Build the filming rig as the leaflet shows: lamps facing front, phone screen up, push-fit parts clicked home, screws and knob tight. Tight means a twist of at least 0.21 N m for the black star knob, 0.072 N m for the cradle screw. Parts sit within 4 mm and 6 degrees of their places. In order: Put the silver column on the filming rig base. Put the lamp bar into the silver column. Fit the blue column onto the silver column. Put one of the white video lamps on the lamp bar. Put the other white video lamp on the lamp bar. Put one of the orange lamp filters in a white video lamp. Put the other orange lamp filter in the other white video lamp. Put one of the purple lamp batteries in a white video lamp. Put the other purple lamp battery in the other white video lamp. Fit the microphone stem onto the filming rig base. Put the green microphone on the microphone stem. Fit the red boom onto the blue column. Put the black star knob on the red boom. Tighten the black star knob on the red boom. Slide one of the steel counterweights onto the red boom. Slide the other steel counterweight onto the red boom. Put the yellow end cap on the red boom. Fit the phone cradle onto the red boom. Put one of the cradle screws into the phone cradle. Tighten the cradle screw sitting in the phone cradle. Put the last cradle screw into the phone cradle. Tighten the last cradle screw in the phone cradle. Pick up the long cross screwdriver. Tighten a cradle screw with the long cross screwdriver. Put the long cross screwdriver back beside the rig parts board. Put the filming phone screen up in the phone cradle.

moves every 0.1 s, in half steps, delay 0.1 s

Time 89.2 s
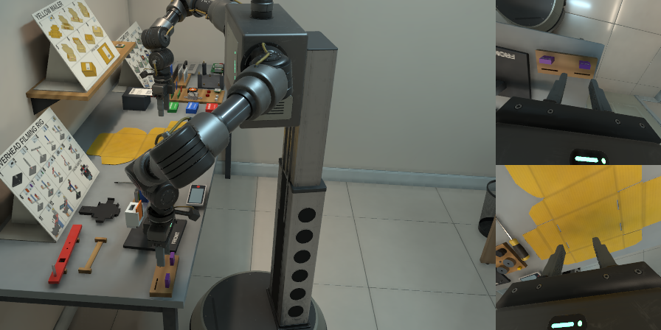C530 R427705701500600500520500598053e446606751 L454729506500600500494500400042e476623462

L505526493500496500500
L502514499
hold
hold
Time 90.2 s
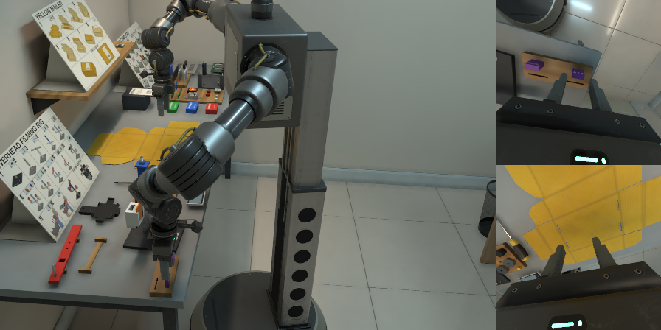C530 R427705701500600500520500598053e446606751 L455734504500600500497500400042e477626462

L500532500
L500530500
L500522500
L500512500
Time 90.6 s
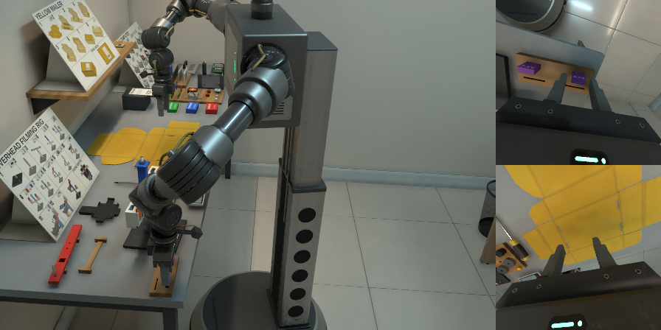C530 R427705701500600500520500598053e446606751 L455740505500600500498500400042e476630463

hold
hold
L500498500500500500460
L500498500500500500460
L500500500500500500460
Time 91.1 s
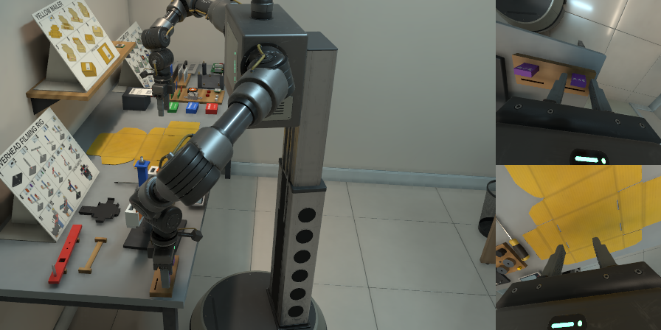C530 R427705701500600500520500598053e446606751 L455741504500600500498500400042e476630463

hold
hold
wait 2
L500500500500500500460
hold
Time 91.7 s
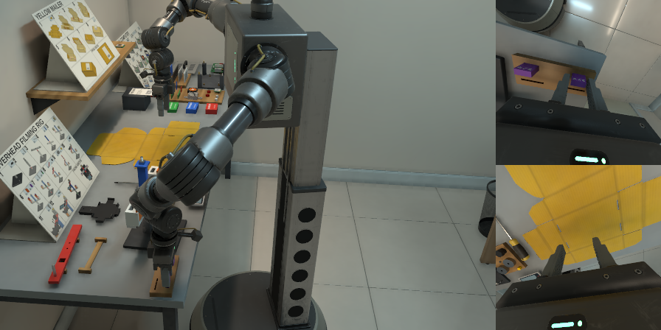C530 R427705701500600500520500598053e446606751 L455741505500600500498500400025e476630463

hold
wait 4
L500490500
L500478500
L495458507
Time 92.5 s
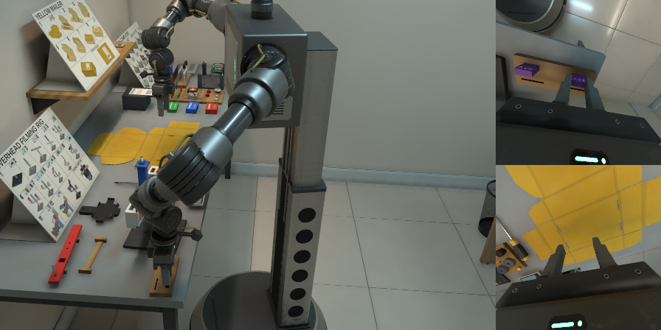C530 R427705701500600500520500598053e446606751 L455740505500600500498500400025e477629463

L491442514
L477424531500502500500
L467412544500504500500e453446517
L459400557e439438527
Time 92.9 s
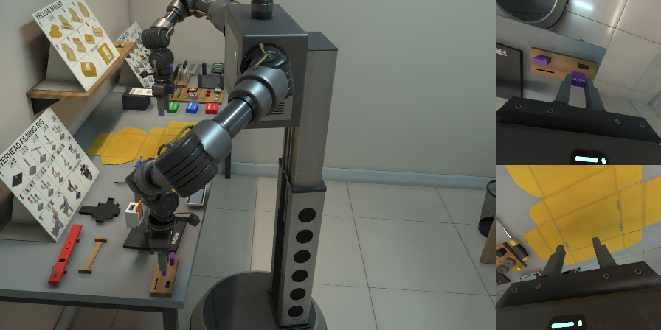C530 R427705701500600500521500598053e446606751 L451726510500600500497500400025e473622463

L455392561499504498500
L456392562499506498500
L454392563499508498500
L453404565502508499500
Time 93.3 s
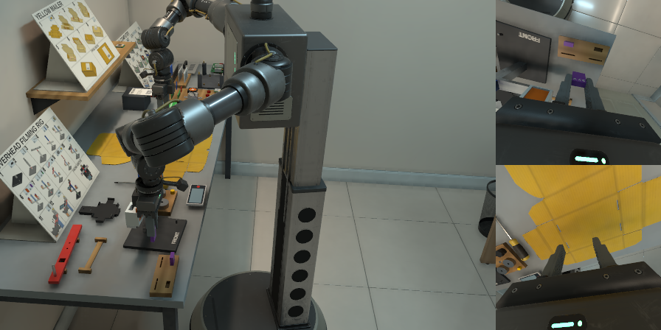C530 R427705701500600500520500598053e446607751 L443705521499600500494500400025e461609470

L447418567502508499500
L444438564500508500500
L449456557499506498500
L460478545500504500500e461476544
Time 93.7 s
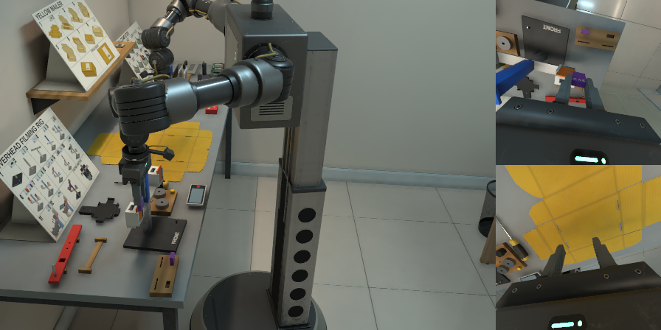C530 R427705701500600500520500598053e446607751 L432692534500600500488500401025e450600481

L474494531
L486506515501502502500
L495510504
hold
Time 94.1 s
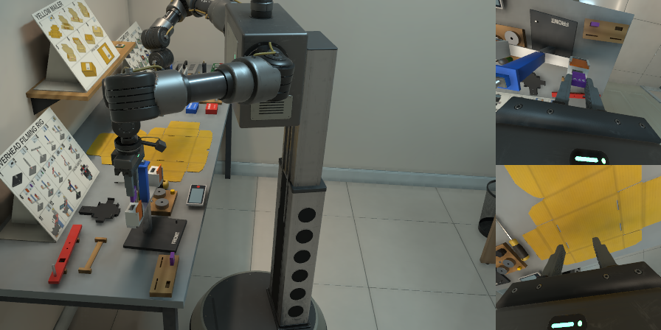C530 R427705701500600500521500598053e446606751 L429692538500600500487500401025e447599485

hold
hold
hold
hold
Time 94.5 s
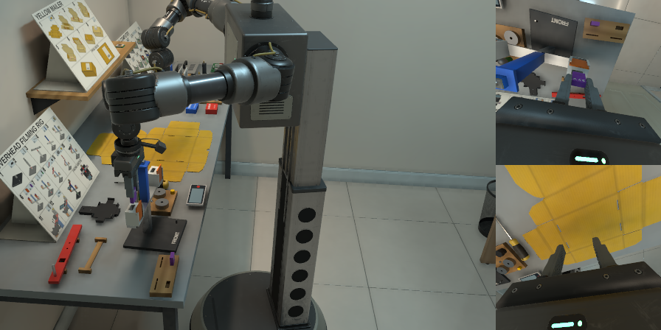C530 R427705702500600500520500598053e446606751 L429692538500600500487500401025e447599485

L500500500
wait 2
L496506501499500498500
L491514502
L489524502
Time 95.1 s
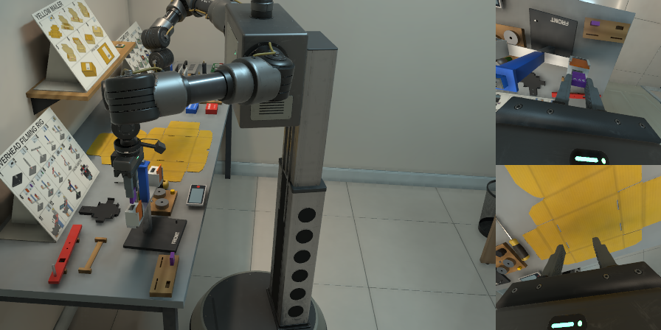C530 R427705701500600500521500598053e446606751 L428694538501600500487500401025e446600486

L491526502
L496522501500498500500
L500516500
L500510500500500500500
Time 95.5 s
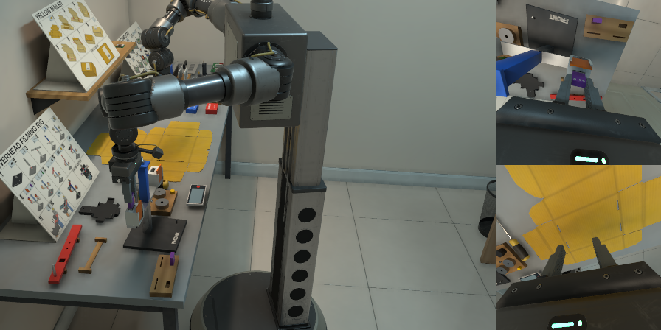C530 R427705701500600500520500598053e446606751 L427698538501600500488500401025e445603487

L500506500
hold
L500502500
hold
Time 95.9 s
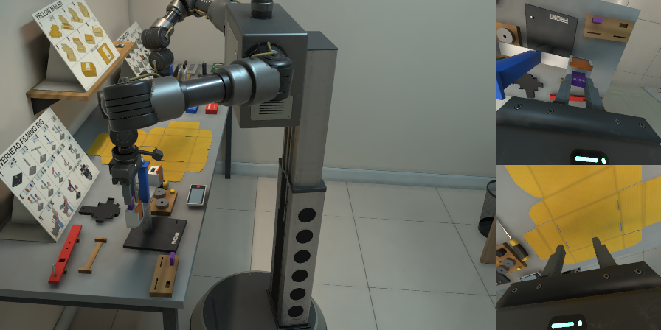C530 R427705701500600500520500598053e446606751 L427699538501600500487500401025e445604487

hold
hold
L500506500
L500512500
L502520499
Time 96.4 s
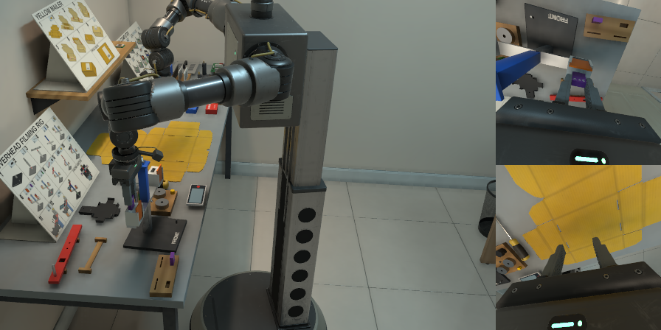C530 R427705701500600500520500598053e446606751 L427700538501600500487500401025e445605487

L502522499
L500520500
L500514500
hold
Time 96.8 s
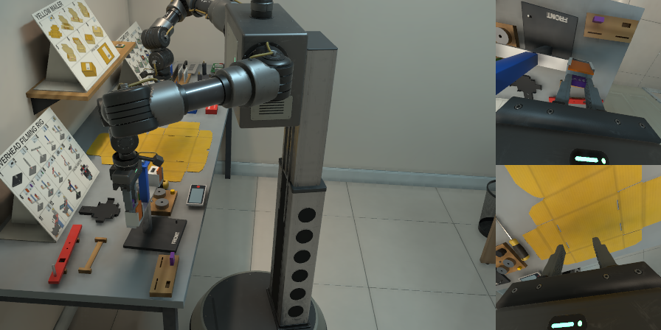C530 R427705701500600500520500598053e446606751 L427704538501600500488500401025e444608487

hold
hold
L500500500500500500514
hold
hold
